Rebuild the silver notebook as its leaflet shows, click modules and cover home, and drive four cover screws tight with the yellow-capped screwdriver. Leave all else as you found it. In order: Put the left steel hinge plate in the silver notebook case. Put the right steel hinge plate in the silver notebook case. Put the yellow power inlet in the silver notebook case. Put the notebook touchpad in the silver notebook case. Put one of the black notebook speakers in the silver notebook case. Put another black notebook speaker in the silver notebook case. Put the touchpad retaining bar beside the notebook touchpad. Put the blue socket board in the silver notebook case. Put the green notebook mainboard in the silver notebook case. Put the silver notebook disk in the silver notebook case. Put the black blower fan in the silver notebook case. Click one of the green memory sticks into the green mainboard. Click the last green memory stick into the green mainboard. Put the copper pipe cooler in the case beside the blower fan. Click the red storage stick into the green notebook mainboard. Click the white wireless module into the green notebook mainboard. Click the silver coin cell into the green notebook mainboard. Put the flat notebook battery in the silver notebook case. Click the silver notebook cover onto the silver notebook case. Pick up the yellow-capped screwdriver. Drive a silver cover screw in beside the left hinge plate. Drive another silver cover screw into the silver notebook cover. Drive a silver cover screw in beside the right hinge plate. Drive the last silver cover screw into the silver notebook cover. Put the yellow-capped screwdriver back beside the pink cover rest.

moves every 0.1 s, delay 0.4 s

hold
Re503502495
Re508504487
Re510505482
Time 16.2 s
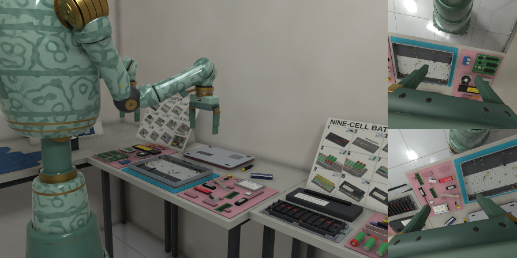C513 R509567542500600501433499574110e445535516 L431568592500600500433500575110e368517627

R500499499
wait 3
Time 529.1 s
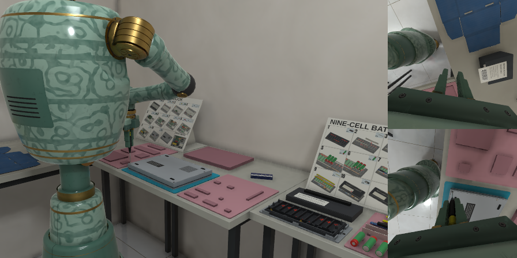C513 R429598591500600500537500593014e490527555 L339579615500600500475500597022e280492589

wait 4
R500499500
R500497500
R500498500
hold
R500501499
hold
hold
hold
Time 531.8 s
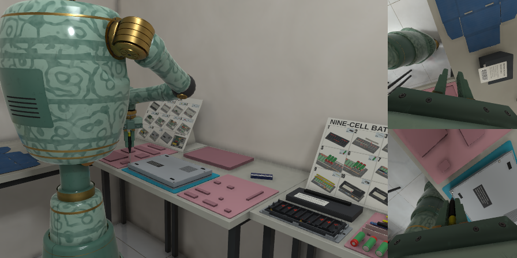C513 R429598591499600500600501506014e490528554 L339579615500600500475500597022e280492589

R500499499501560499500
R500499499501561500500
R500500499501560501500
R500500499500560501500
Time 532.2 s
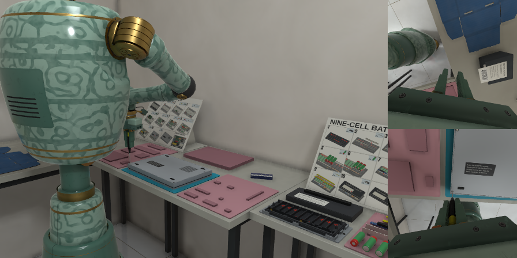C513 R429598591500600500568500426014e490528554 L339579615500600500475500597022e280492589

R500500499500561501500
R500500500500561501500
R500500500500561501500
R500499500500561500500
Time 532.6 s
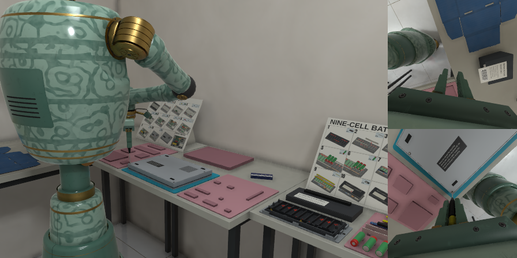C513 R429598591500600501486501401014e490528553 L340579615500600500475500597022e280492589

R500500499500561500500
R500500500500561501500
R500500500500560501500e499505497
R500500500500561500500
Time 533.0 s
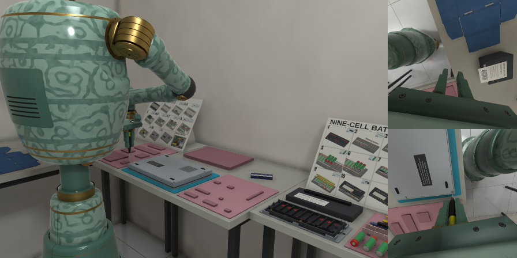C513 R429598591500600500420500439014e490529553 L339579615500600500475500597022e280492589

R499500500500561500500
R499500500500561500500
R499500500500557500500
R500500499500536500500
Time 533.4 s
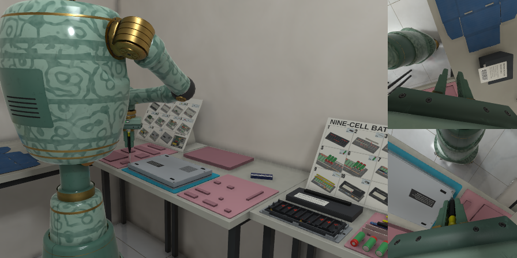C513 R429598591500600500406500534014e490530553 L339579615500600500475500597022e280492589

R500500499
hold
R500499500501500500500
hold
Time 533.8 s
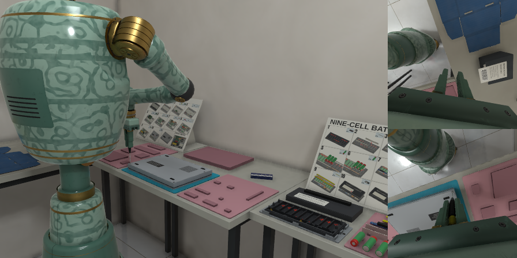C513 R429598591501600499445501584014e489531553 L339579615500600500475500597022e280492589

R500500500
R500500500500496500500
R500499499500476500500
R500498499500453500500
